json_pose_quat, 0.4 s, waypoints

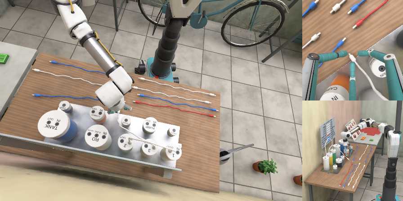R 507 -378 81, -18 11 -98, 98 10 -17, 30, tips 0 -22 199, 19 11 199, -19 11 200. Base. Camera 808 -358 909, -36 17 -92, 13 98 13
{"arm": {"position": [0.507, -0.378, 0.081], "rotation": [0.106, -0.670, -0.734, 0.020], "gripper": 0.030, "thumb": [0.000, -0.022, 0.199], "index": [0.019, 0.011, 0.199], "middle": [-0.019, 0.011, 0.200]}, "base": [0.000, 0.000, 0.000]}

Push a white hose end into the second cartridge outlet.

{"arm": {"position": [0.506, -0.393, 0.033], "rotation": [0.112, -0.688, -0.717, 0.027], "index": [0.018, 0.010, 0.200], "middle": [-0.018, 0.011, 0.200]}}
